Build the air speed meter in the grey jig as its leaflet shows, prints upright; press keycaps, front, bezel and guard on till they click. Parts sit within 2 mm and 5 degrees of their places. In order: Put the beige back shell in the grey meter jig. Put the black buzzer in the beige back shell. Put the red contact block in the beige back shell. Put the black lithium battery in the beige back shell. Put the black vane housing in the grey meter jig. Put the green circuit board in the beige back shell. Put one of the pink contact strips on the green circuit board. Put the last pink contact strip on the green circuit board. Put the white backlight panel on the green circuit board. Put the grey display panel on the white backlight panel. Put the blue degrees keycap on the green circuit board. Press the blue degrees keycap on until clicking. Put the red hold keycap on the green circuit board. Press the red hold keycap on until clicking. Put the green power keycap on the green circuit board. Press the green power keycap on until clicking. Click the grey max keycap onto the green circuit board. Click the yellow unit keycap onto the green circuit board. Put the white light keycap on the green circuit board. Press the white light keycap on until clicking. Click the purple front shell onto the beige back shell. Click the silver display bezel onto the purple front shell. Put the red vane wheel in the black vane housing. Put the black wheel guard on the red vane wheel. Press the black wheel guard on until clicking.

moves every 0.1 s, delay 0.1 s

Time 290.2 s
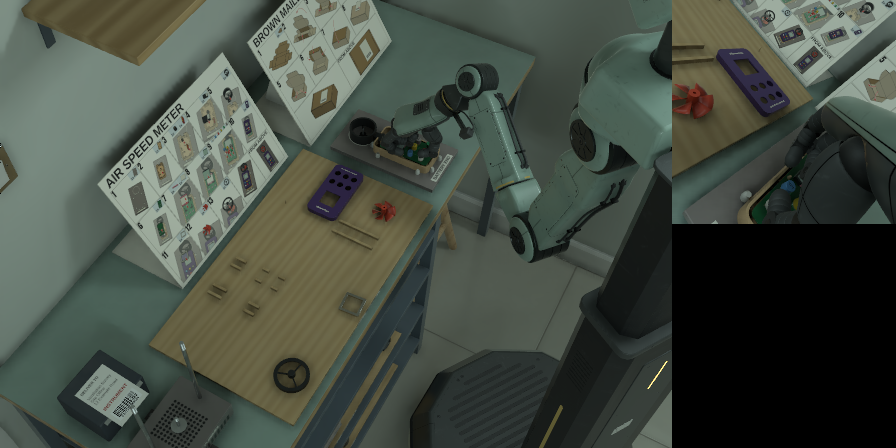C554 R541866563500600500401500513016t522532629i523581630m508553590r487548580e600841490

R500507500
hold
hold
R499502500
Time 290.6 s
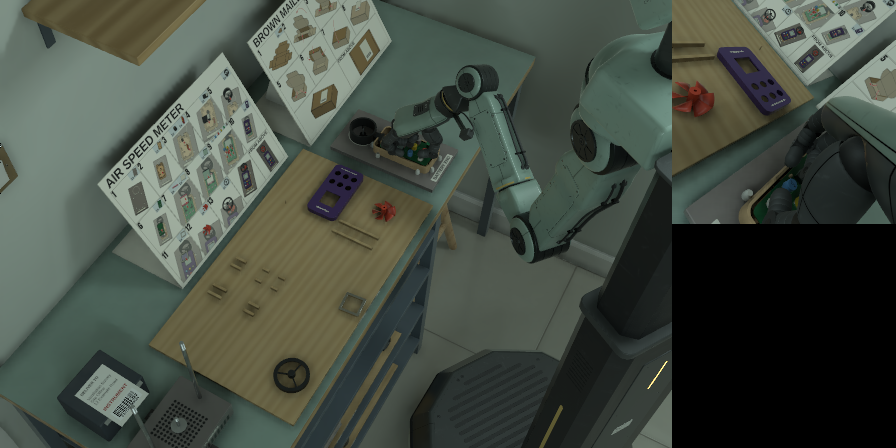C554 R542867563500600500401500513015t522532627i523581630m508553590r487548580e600841490

R499496500t500499502
R500483500
R500472500
R500479500
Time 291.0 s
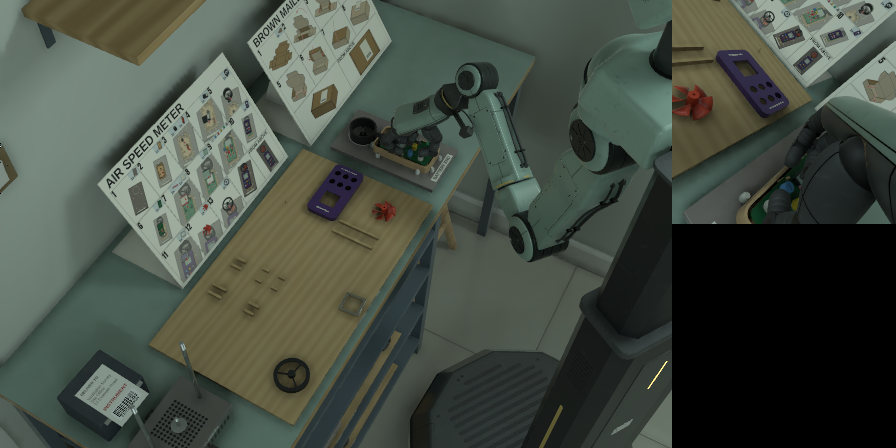C554 R541864563500600500401500513016t522531629i523581630m508553590r487548580e600841491

hold
R500500500
hold
hold
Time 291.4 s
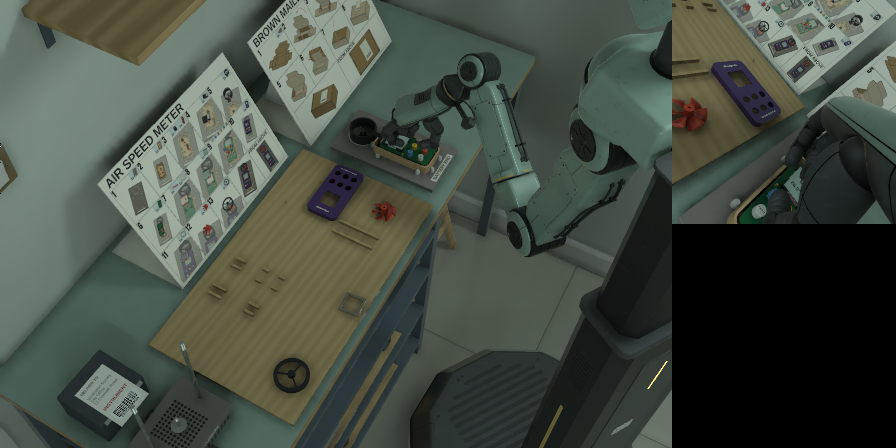C554 R541858563500600500401500513016t522531629i523581630m508553590r487548580e599840493

Rt500497504i500505507m500500505
Rt500486515i501518517m499506526
Rt501472519i503533518m498533551
Rt501466513i504532510m497562550
Rt498471503i507522501m500558530
